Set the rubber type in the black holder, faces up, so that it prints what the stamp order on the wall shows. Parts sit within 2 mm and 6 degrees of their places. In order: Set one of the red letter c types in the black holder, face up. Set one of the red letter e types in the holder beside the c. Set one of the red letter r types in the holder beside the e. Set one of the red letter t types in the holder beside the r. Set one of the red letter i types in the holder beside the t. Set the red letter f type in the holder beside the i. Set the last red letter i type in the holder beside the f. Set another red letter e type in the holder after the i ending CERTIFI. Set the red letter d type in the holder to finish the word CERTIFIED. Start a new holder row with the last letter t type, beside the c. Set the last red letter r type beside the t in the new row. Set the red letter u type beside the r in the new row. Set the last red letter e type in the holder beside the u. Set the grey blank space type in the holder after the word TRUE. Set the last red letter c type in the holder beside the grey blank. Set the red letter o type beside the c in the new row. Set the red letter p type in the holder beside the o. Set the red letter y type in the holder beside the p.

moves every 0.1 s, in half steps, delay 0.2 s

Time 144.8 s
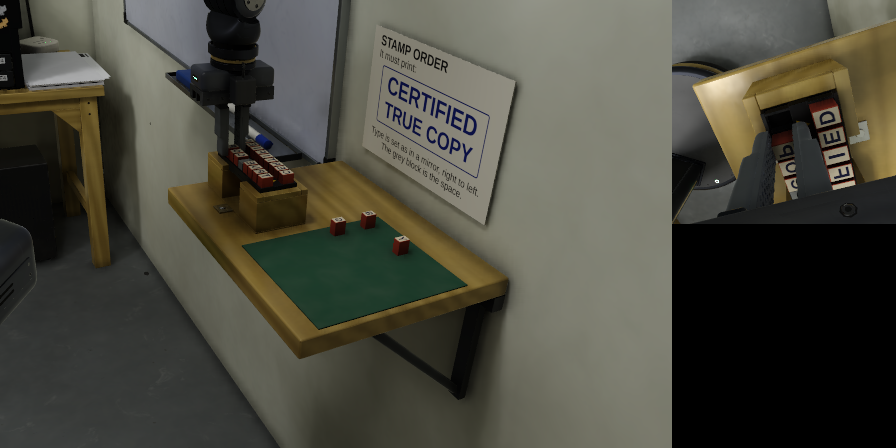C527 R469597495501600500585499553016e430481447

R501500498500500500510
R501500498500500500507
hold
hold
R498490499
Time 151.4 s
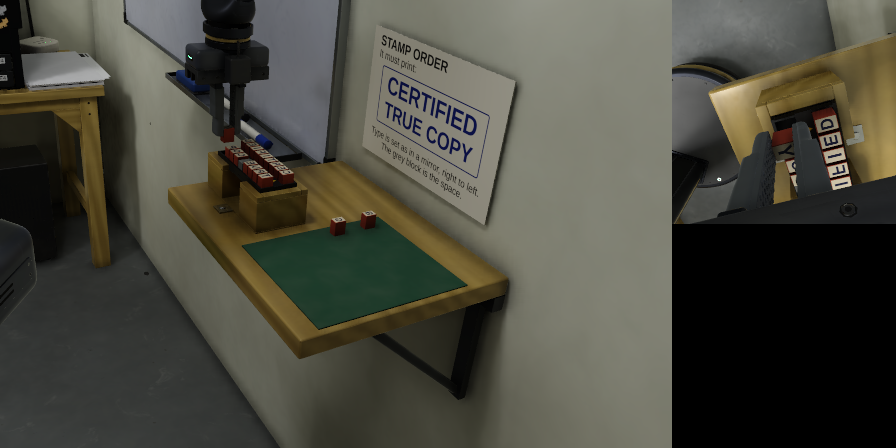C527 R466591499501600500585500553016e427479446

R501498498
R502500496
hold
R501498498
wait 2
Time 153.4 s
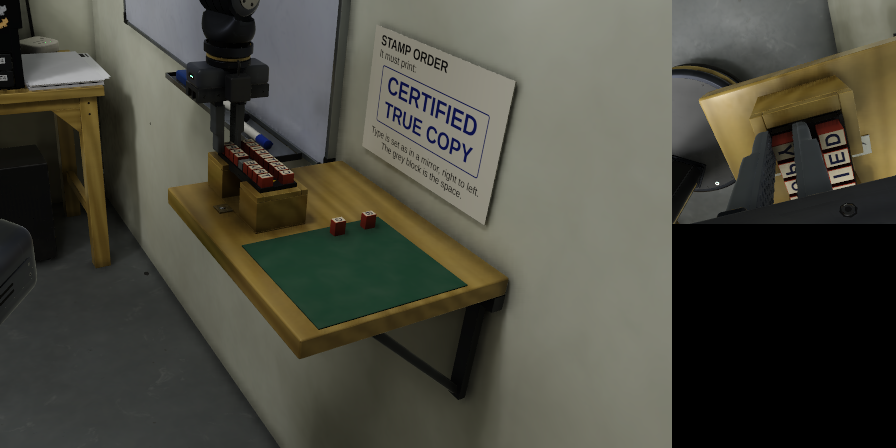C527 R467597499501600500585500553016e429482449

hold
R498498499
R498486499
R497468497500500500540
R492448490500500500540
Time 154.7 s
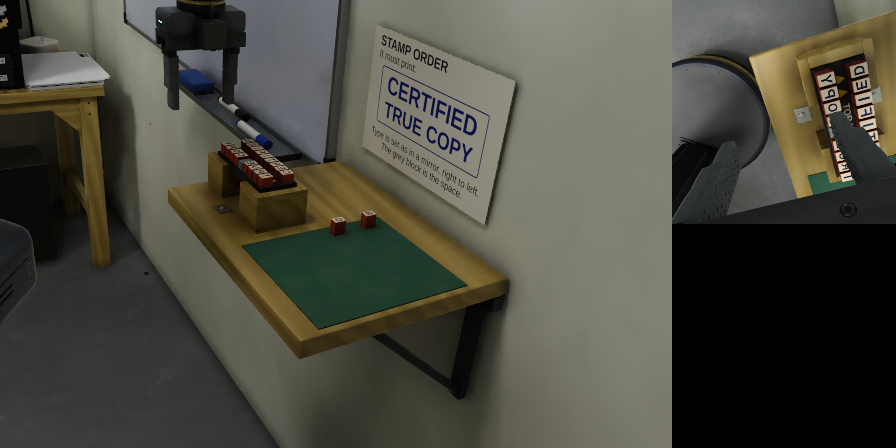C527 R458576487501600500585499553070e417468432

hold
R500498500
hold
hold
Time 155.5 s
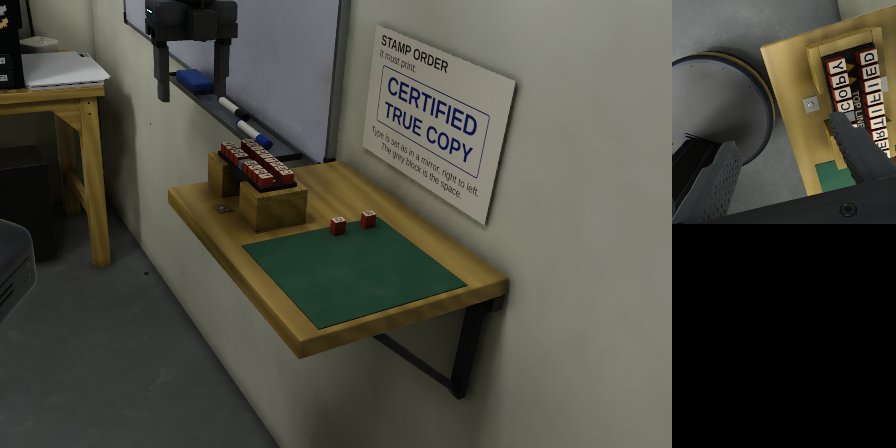C527 R456573484501600500585500553070e415467429

hold
hold
hold
hold
hold
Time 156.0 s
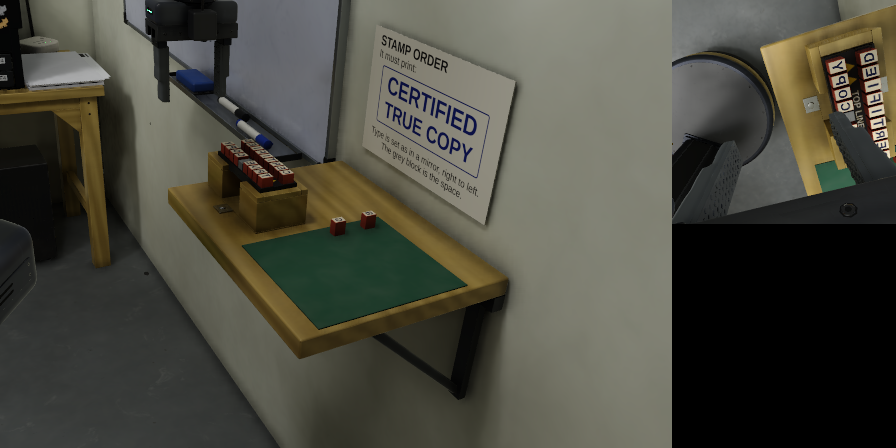C527 R456573484501600500585500553070e415467429

done
